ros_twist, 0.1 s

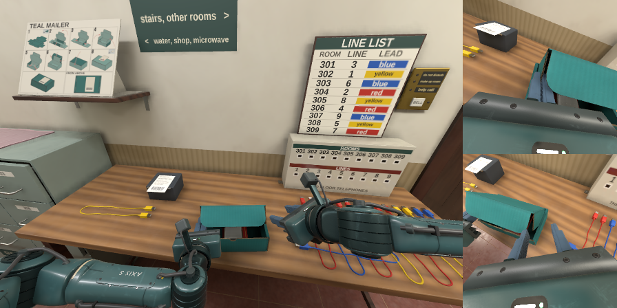R 444 -137 988, 72 30 -62, 50 -85 17, 45. L 480 88 918, 96 6 -27, 8 -100 5, 2. Base. Head 0 27. Camera 120 0 1335, 89 0 -45, 0 -100 0

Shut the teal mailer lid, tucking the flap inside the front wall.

right_twist: {linear: {x: 0.024, y: 0.059, z: 0.073}, angular: {x: -0.30, y: 0.37, z: 0.58}}
right_gripper: {position: 0.075}
left_twist: {linear: {x: 0.000, y: 0.000, z: 0.000}, angular: {x: 0.00, y: 0.00, z: 0.00}}
left_gripper: {position: 0.000}
cmd_vel: {linear: {x: 0.000, y: 0.000}, angular: {z: 0.00}}
head: {pan: 0.00, tilt: 0.00}
